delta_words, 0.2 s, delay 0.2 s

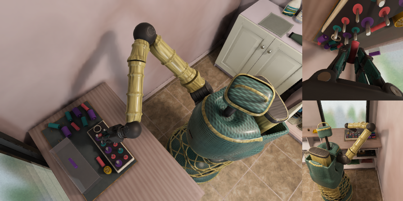R -224 1038 318, -71 70 5, -22 -16 -96, 22. Base. Camera 1212, 3 88 47, 100 -3 0

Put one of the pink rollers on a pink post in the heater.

R right 46 up 1 near 9 tipaway 8 ccw 5 tipleft 13 close 10 B500500500
